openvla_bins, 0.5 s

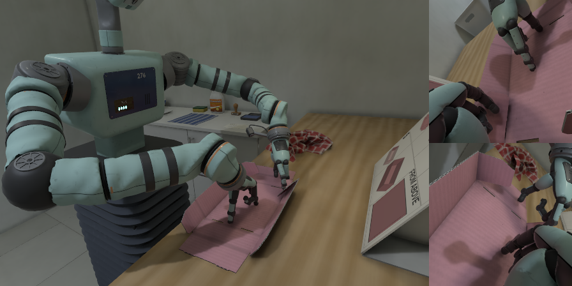R 73 162 605, 7 94 33, 72 -28 63, 58, tips 13 -10 103, 13 84 105, 5 37 62. L 182 106 695, 8 96 28, -3 -28 96, 43, tips 13 -1 100, 13 -77 100, 5 -37 63. Base. Camera 376, -8 -94 -34

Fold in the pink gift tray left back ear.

128 128 128 128 128 128 138 128 128 128 128 128 128 128 128 128 109 86 121 127 116 124 138 128 128 128 128 128 128 128 128 128 128 128 128
